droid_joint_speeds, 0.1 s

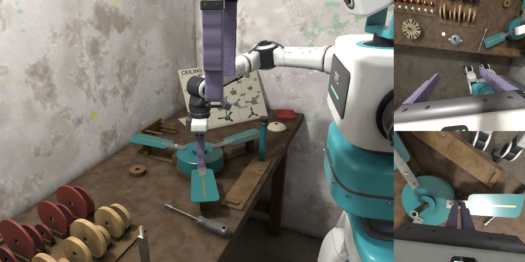R joints 86 37 -97 91 -94 80 46, 499 -180 88, 0 0 -100, -16 99 0, 9. L joints -18 140 53 91 -40 107 -139, 363 252 493, 0 0 -100, 0 -100 0, 128. Torso joints 374. Base. Camera 289 736 626, 21 -89 -41, -97 -22 -3

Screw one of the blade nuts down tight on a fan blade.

[-0.05, 0.00, 0.08, 0.02, -0.06, 0.05, 2.25, 1.00, 0.00, 0.00, 0.00, 0.00, 0.00, 0.00, 0.00, 0.00, 0.000, 0.000, 0.000, 0.00]
